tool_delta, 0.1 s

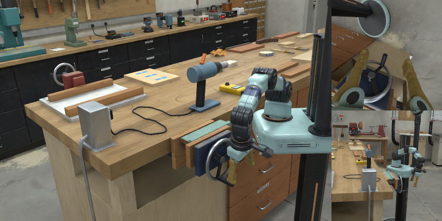R 206 582 890, 7 96 26, -74 22 -63, 85. Camera 1425, -3 37 93, 100 7 0

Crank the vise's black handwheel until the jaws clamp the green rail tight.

done
